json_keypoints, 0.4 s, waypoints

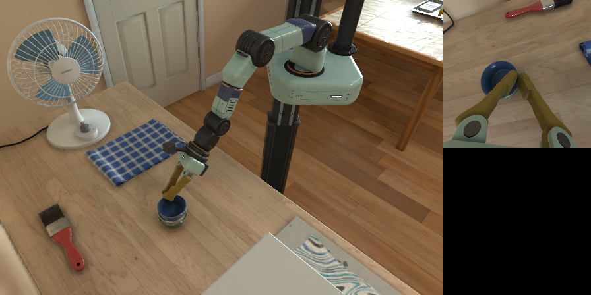R 396 -374 69, 48 -55 -68, -87 -34 -35, 2. Camera 940 -230 747, -73 -1 -68, -2 100 1
{"arm": {"points": [337.5, -308.5, 150.6, 405.3, -370.4, 72.6, 385.9, -378.0, 64.9]}}

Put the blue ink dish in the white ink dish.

{"arm": {"points": [337.9, -308.6, 144.3, 415.5, -366.6, 70.2, 376.9, -381.8, 54.8]}}
